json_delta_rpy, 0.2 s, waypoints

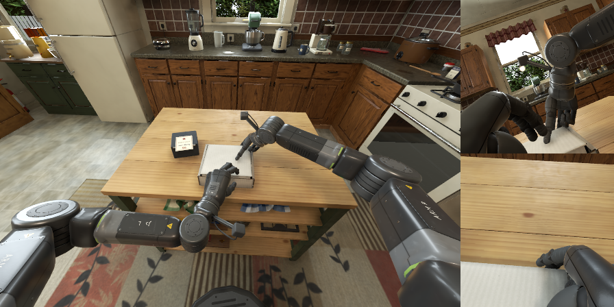R 636 -131 64, 1 54 -84, 88 -40 -24, 96, tips 15 -12 123, 24 106 124, 5 105 126, -10 40 66, -22 39 60. L 454 -73 112, 61 -49 -62, -66 12 -74, 26, tips 15 -27 124, 24 -66 125, 7 -68 126, -10 -40 66, -21 -39 60. Base. Camera 114 -12 553, 72 -10 -69, -13 -99 1

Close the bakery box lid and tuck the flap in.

{"right": {"position": {"x": 0.2, "y": -0.5, "z": -6.8}, "rotation": {"roll": -1.2, "pitch": -1.8, "yaw": 1.0}, "grip": 0.89, "thumb": {"thumb_x": -4.8, "thumb_y": 7.0, "thumb_z": 1.7}, "index": {"index_x": -0.1, "index_y": -0.3, "index_z": 0.0}, "middle": {"middle_x": 1.0, "middle_y": -4.0, "middle_z": 0.0}, "ring": {"ring_x": 0.0, "ring_y": 0.2, "ring_z": 0.0}, "little": {"little_x": 0.2, "little_y": 0.0, "little_z": 0.0}}, "left": {"position": {"x": 5.9, "y": 15.1, "z": 14.7}, "thumb": {"thumb_x": 0.0, "thumb_y": -0.1, "thumb_z": 0.0}, "index": {"index_x": 0.0, "index_y": -0.2, "index_z": 0.0}, "middle": {"middle_x": 0.0, "middle_y": 1.2, "middle_z": -0.2}, "little": {"little_x": 0.4, "little_y": -0.1, "little_z": -0.5}}}
